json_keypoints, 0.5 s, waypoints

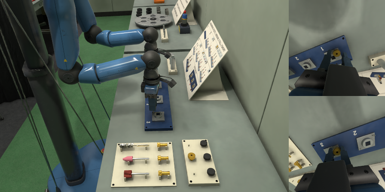R 348 -271 65, 0 0 -100, 42 91 0, 25. L 416 -20 69, 0 0 -100, 75 66 0, 36. Base. Camera 131 -1084 707, 18 80 -57, 97 -25 -5
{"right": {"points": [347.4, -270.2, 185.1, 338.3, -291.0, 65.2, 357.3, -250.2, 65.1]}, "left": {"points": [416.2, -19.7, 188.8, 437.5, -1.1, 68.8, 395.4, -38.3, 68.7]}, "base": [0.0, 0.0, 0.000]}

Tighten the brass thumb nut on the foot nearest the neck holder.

{"right": {"points": [346.7, -270.0, 183.3, 342.9, -279.6, 63.4, 351.5, -261.2, 63.3]}, "left": {"points": [416.3, -19.8, 181.5, 437.6, -1.2, 61.5, 395.5, -38.4, 61.4]}}
